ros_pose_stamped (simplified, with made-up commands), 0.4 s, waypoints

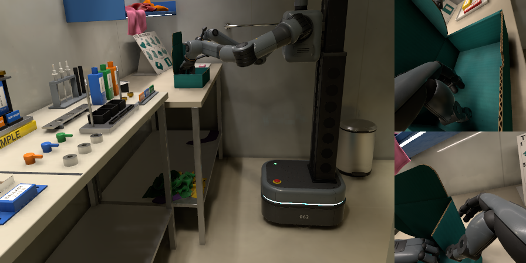R 681 -103 952, 6 83 -55, 100 -4 4, 61, tips 17 6 123, 27 83 124, 6 84 125, -16 83 121. L 634 47 819, 0 2 -100, -61 80 1, 42, tips 16 -18 124, 26 -76 125, 6 -76 125, -15 -76 121. Base. Camera 263 1885 1187, 17 -93 -33, -98 -17 -5
right_pose: {position: {x: 0.6814, y: -0.1033, z: 0.9519}, orientation: {x: -0.630, y: -0.616, z: -0.354, w: 0.313}}
right_gripper: {position: 0.0611}
right_thumb: {thumb_x: 0.0169, thumb_y: 0.0061, thumb_z: 0.1231}
right_index: {index_x: 0.0269, index_y: 0.0833, index_z: 0.1243}
right_middle: {middle_x: 0.0056, middle_y: 0.0840, middle_z: 0.1247}
right_ring: {ring_x: -0.0159, ring_y: 0.0834, ring_z: 0.1211}
left_pose: {position: {x: 0.6339, y: 0.0473, z: 0.8194}, orientation: {x: -0.319, y: 0.948, z: 0.008, w: 0.002}}
left_gripper: {position: 0.0417}
left_thumb: {thumb_x: 0.0164, thumb_y: -0.0177, thumb_z: 0.1237}
left_index: {index_x: 0.0261, index_y: -0.0755, index_z: 0.1247}
left_middle: {middle_x: 0.0056, middle_y: -0.0762, middle_z: 0.1246}
left_ring: {ring_x: -0.0152, ring_y: -0.0761, ring_z: 0.1211}
base: {forward: 0.0000, left: 0.0000, turn_left: 0.000}

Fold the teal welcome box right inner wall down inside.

right_pose: {position: {x: 0.6887, y: -0.0927, z: 0.9529}, orientation: {x: -0.635, y: -0.612, z: -0.344, w: 0.322}}
right_gripper: {position: 0.0599}
right_thumb: {thumb_x: 0.0179, thumb_y: 0.0069, thumb_z: 0.1233}
right_index: {index_x: 0.0268, index_y: 0.0834, index_z: 0.1243}
right_middle: {middle_x: 0.0056, middle_y: 0.0845, middle_z: 0.1249}
right_ring: {ring_x: -0.0161, ring_y: 0.0835, ring_z: 0.1212}
left_pose: {position: {x: 0.6332, y: 0.0487, z: 0.8065}, orientation: {x: -0.319, y: 0.947, z: 0.022, w: -0.005}}
left_gripper: {position: 0.0450}
left_thumb: {thumb_x: 0.0166, thumb_y: -0.0182, thumb_z: 0.1236}
left_index: {index_x: 0.0261, index_y: -0.0824, index_z: 0.1257}
left_middle: {middle_x: 0.0056, middle_y: -0.0760, middle_z: 0.1246}
left_ring: {ring_x: -0.0150, ring_y: -0.0775, ring_z: 0.1217}
